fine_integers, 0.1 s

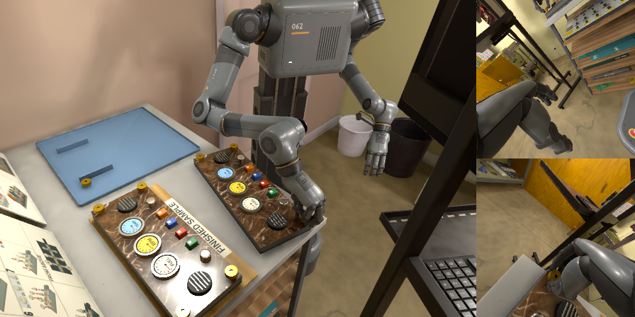R 565 -178 928, 0 -1 -100, 86 51 0, 18, tips 15 27 123, 25 60 124, 6 61 124, -14 43 57. L 251 250 782, 0 0 -100, -87 50 0, 80, tips 17 2 123, 28 -94 124, 6 -95 125, -17 -96 121. Base. Camera 1065 -492 1533, -77 20 -60, 24 97 1
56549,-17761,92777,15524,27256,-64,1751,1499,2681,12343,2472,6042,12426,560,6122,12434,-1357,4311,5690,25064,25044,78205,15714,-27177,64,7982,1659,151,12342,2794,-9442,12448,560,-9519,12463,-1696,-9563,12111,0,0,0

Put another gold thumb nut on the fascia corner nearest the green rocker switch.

56748,-17766,92369,21565,22794,-81,302,1963,5986,11044,2379,4426,11774,560,4750,11821,-1349,4319,5692,25160,25034,78178,15711,-27167,55,8025,1616,138,12345,2791,-9446,12446,560,-9455,12464,-1649,-9550,12111,-2,0,-1
